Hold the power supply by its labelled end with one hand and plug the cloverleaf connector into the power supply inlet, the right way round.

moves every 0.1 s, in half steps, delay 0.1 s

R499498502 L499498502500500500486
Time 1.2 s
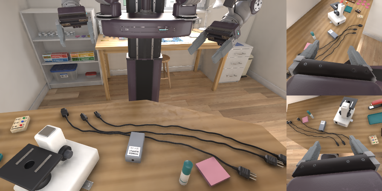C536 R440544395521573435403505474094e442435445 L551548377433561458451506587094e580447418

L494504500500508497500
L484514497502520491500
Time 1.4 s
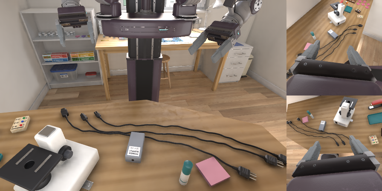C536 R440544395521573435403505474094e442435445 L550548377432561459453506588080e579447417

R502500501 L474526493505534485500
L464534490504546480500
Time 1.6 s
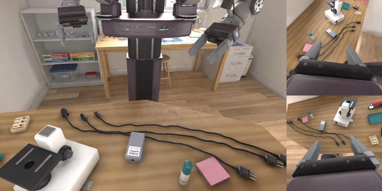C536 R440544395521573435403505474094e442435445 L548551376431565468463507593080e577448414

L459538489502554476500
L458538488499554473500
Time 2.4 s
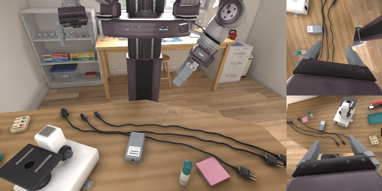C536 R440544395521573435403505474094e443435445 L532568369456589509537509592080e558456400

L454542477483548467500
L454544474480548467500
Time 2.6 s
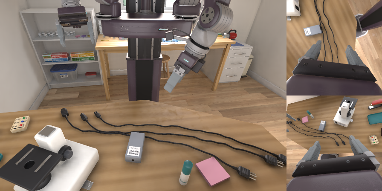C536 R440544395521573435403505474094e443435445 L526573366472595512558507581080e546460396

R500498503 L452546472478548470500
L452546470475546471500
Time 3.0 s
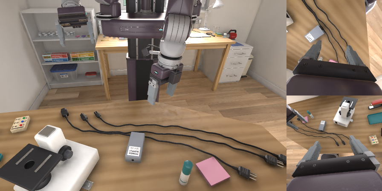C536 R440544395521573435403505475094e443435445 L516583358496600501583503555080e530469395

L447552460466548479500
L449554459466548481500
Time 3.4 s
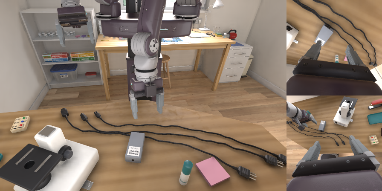C536 R440544395521573435403505474094e443435445 L504595349506597477597499523080e517481395

L452560454466546497500
L464554459470540501500
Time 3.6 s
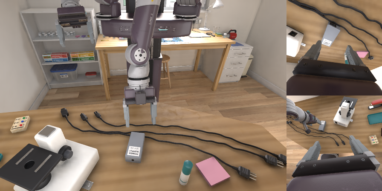C536 R440544395521573435403505474094e442435445 L498602344503594465600499506080e514489396

L478542468477532502500
L488532477483524504500
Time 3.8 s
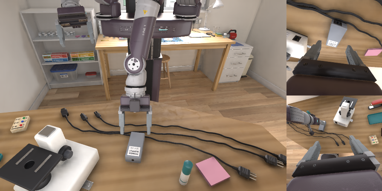C536 R440544395521573435403505474094e443435445 L495607340498590458600499493080e515496398

L499520486489514504500
hold
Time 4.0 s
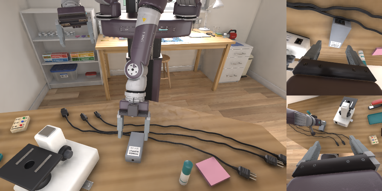C536 R440544395521573435403505474094e442435445 L494609338494589454599500487080e516501399

L504500498
hold
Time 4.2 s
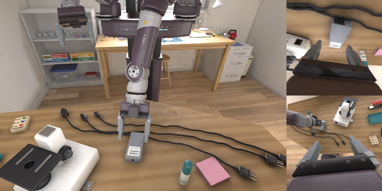C536 R440544395521573435403505474094e442435445 L494609338494588454599500487080e517502399

L504498501500500500500
L507506495
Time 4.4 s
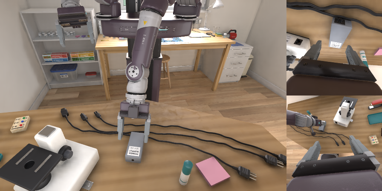C536 R440544395521573435403505474094e442435445 L494610338494588454599500487080e517502399

L509520487500502500500
L508532481
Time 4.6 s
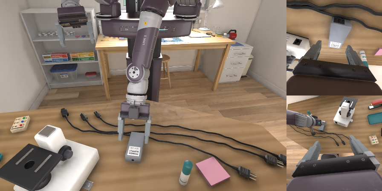C536 R440544395521573435403505474094e442435445 L495612337494588454599500486080e517504398

L505536478
L503532481
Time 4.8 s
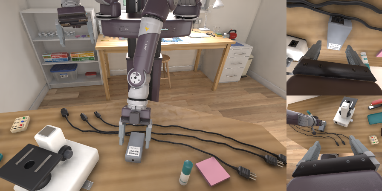C536 R440544395521573435403505474094e442435445 L496616334493589454599500486080e517508396

L502526486
L501518490
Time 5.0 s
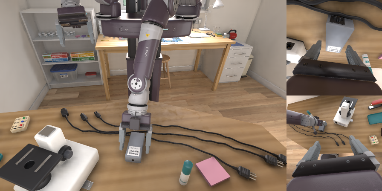C536 R440544395521573435403505474094e442435445 L496619332494589454599500486080e517511395

L501512496
L501506498
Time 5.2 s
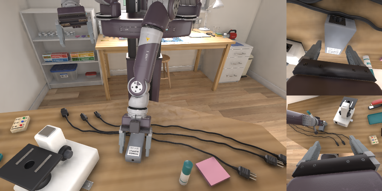C536 R440544395521573435403505474094e442435445 L496620332494589454599500486080e517513395

hold
L500498500
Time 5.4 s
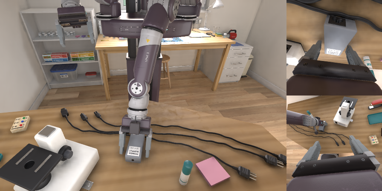C536 R440544395521573435403505474094e442435445 L496621331493588454599500486080e517514395

hold
hold
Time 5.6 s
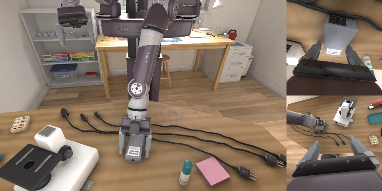C536 R440544395521573435403505474094e442435445 L495621331493588454599500486080e517514395

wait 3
L505496504
hold
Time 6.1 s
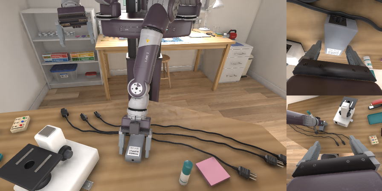C536 R440544395521573435403505474094e442435445 L496621332493588454599500486080e517513395

hold
hold
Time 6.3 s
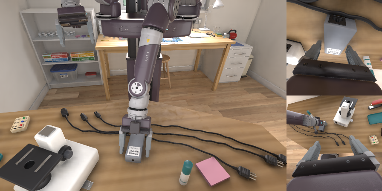C536 R440544395521573435403505474094e442435445 L496620332493588454599500486080e518513395

R502498501500500500460 L500498503500500500460
R502498501500500500460 L500498503500500500460
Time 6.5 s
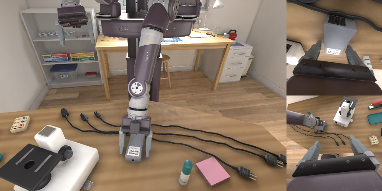C536 R440544395521573435403505474083e442435445 L496620332493588454599500486066e517513395

R503498503500500500463 L502498501500500500460
L505500504500500500490
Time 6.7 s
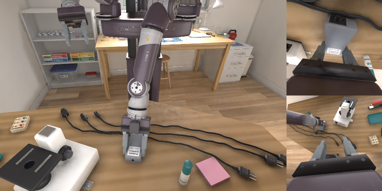C536 R440544395521573435403505474046e442435445 L495620331493588454599500486054e517513395

L505500504500500500490
L503500503500500500490
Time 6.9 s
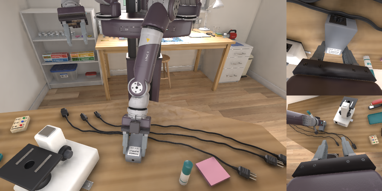C536 R440544395521573435403506474046e442435445 L496620332493588454599501486054e518513395

L503496503
L504480511498494499500
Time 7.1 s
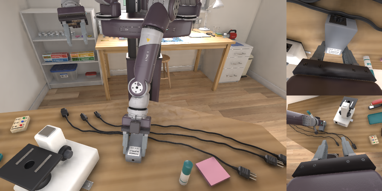C536 R440544395521573435403506474046e442435445 L496620332493588454599501486054e518513395

L506462521498484499500
L507454538500466500500
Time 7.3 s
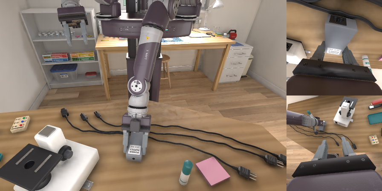C536 R440544394521573435403506474046e442435445 L496618333495588453599500489054e517512396

L513460553501448498500
L513470561501440498500e464462524
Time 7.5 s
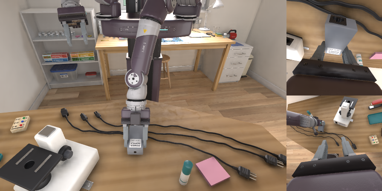C536 R440544395521573435403506474046e442435445 L497613338504588453600500508054e515505400

R500504500 L513480564501438498500
R498528496503494503500 L513486564500436500500
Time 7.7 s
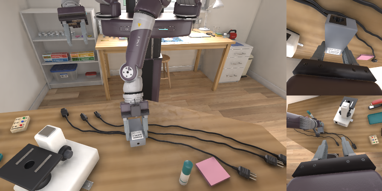C536 R440545395521573435404505474046e442435444 L498611345514588455595500530054e511502402

R495556490508490507500 L512490566500436500500
R492586485512484510500 L511492567500438500500
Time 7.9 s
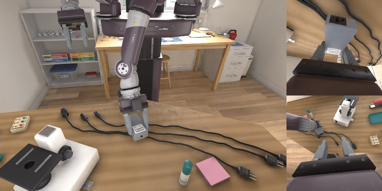C536 R439550393522575438404504471046e438439440 L499610351524588459586500551054e508501405

R487606481515482510500 L511498570501438498500
R486616480516480511500 L511502570501438498500
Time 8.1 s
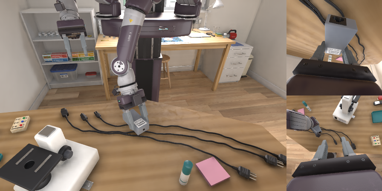C536 R438562391524579444407503465046e432447432 L500610358532588465573500568054e505501407

R483616480515480513500 L511504570500436500500
R484614481517480514500 L510506572500436500500
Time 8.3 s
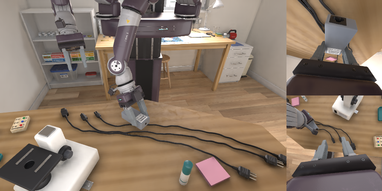C536 R436574388525583450409502458046e427457424 L501610365539588473556500583054e503501409

R486614480517480514500 L510510572502438501500
R489616480517480514500 L510516572502438501500
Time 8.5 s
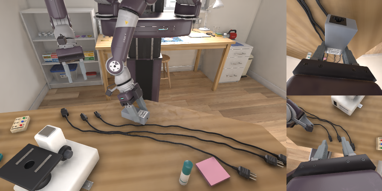C536 R435584387525586456412501453046e426462420 L502611371543588480541501591054e502502409

R491612479517480514500 L508522567500440500500
R497600482515482513500 L506526558501452498500
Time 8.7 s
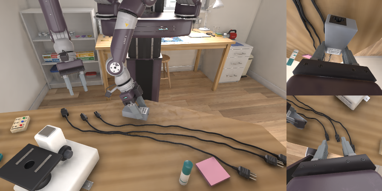C536 R434599384524590465417500444046e424478410 L503614379546588492515501599054e501505410

R500582484514484512500 L503530545503466500500
R505560488511488509500 L502526528502482501500
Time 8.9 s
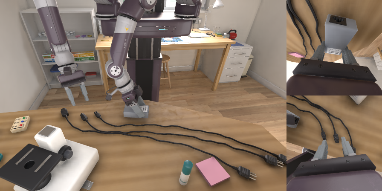C536 R434609382523593471421501439046e425486405 L503617384547588499502500600054e500508411

R507542492506492508500 L502520513
R503520497 L502510507
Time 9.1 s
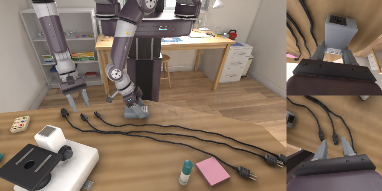C536 R434613381522594474422501437046e426488404 L503619385547588501500499600054e500509411

R502504501 L500502503499500502500
R502498501500500500500
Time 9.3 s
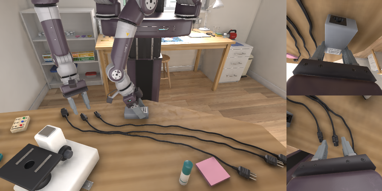C536 R434614381521594475423500437046e427491403 L503620386547588500500500600054e500510411

hold
hold
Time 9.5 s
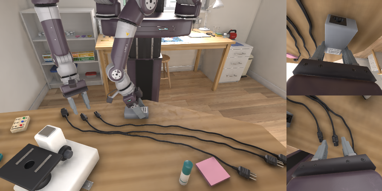C536 R435614381521594475423500436046e427491402 L503620386547588500500500600054e500510411

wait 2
R502496501
R503494503
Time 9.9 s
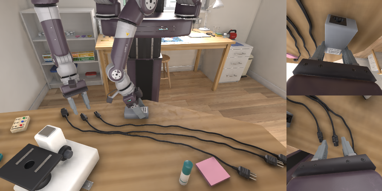C536 R435614381521594475423500436046e427491402 L503620386547588500500500600054e500510411

hold
hold
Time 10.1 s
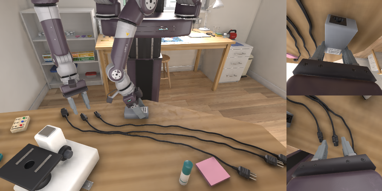C536 R435614381521594475423500436046e427490403 L503620386547588500500500600054e500510411

L502498501500500500500
hold
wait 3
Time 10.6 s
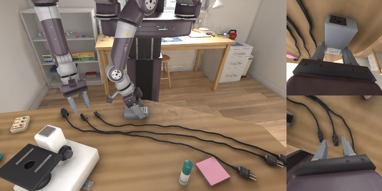C536 R435614381521594475423500436046e427490403 L503620386547588500500500600054e500510411

L502498501500500500524
hold
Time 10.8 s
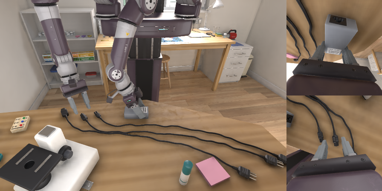C536 R435614381521594475423500436046e427490403 L503620386547588500500500600056e500510411

hold
hold
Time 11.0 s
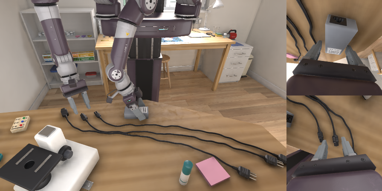C536 R435614381521594475423500436046e427490403 L503620385547588500500500600078e500510411

L503500503500500506500
L503502503503500518500
L503502503507500532500
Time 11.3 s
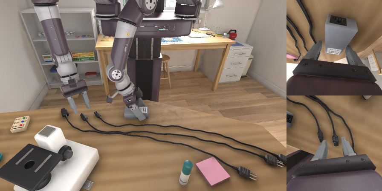C536 R435614381521594475423500436046e427490403 L503620386544590500500500600078e502508410

L505502504509498545500
L503500503508498555500
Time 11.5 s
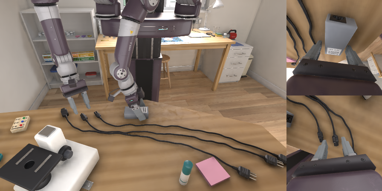C536 R435614381521594475423500436046e427490403 L503621386532595503500497600078e506504408

L502500501507496556500
R502500501 L502498501505496552500
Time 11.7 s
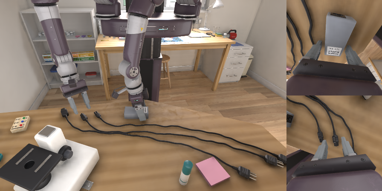C536 R435614381521594475423500436046e427490403 L503621386513599506500494600078e512500404

R501510498 L501496498502496549500
R502520494 L501492496498496551500
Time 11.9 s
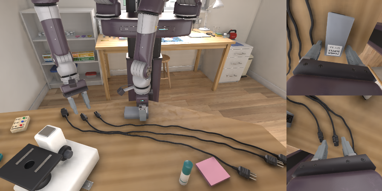C536 R435614380521594475423500436046e427491402 L503621386495600508500492600078e519499403

R505526491 L501492498497496556500
R507526492 L502492501497498558500
